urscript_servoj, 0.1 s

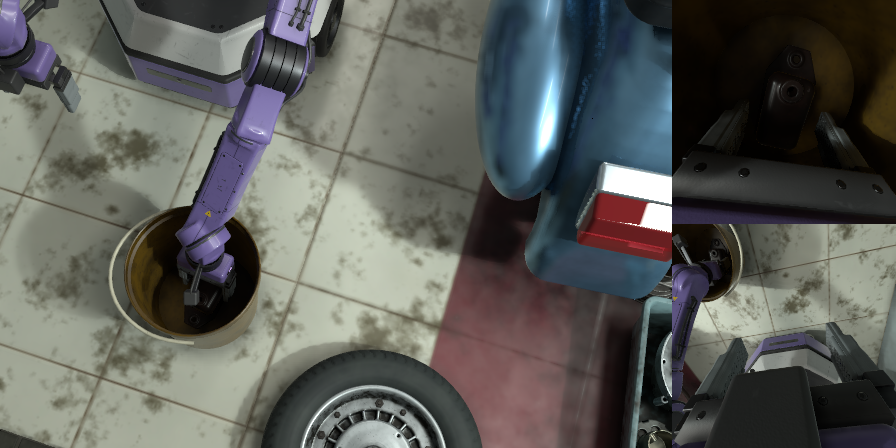R joints 125 18 69 80 89 107 -159, 521 -49 530, 0 0 -100, 0 -100 0, 94. L joints 78 5 25 41 -31 -38 -154, 623 193 57, 18 -2 -98, -9 -100 0, 78. Torso joints 162. Camera 966 535 1693, -31 -8 -95, -31 95 2
servoj([2.1760, 0.3155, 1.2116, 1.3917, 1.5602, 1.8751, -2.7761]) # right
rq_move(0) # right
servoj([1.3670, 0.0824, 0.4386, 0.7109, -0.5385, -0.6589, -2.6848]) # left
rq_move(44) # left
set_torso([0.162])

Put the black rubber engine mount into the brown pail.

servoj([1.6156, 0.1296, 0.3915, 1.0046, -0.5564, -0.6421, -2.6048]) # left
